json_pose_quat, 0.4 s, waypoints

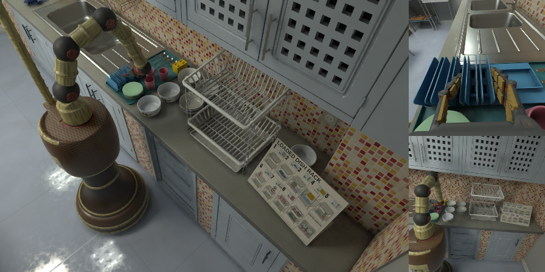R 499 208 63, 1 79 -62, 100 -1 0, 74. Base. Camera -260 -1282 1424, 43 44 -79, 71 -70 0
{"arm": {"position": [0.499, 0.208, 0.063], "rotation": [0.309, -0.638, -0.633, -0.311], "gripper": 0.074}, "base": [0.000, 0.000, 0.000]}

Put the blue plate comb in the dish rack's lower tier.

{"arm": {"rotation": [0.310, -0.638, -0.633, -0.310], "gripper": 0.056}}
